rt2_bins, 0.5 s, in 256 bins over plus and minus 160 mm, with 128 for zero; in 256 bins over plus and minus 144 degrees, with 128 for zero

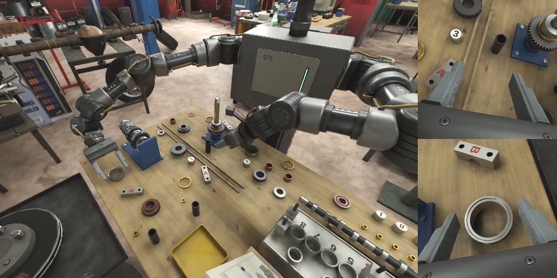R 654 -417 32, 16 74 -65, 98 -22 0, 75. L 386 -88 146, -11 -65 -76, -99 17 0, 58. Base. Camera 853 143 618, -63 -40 -67, -54 84 0

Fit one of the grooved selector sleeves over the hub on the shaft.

0 128 128 121 128 128 128 144 128 128 128 128 128 128 120 128 128 128
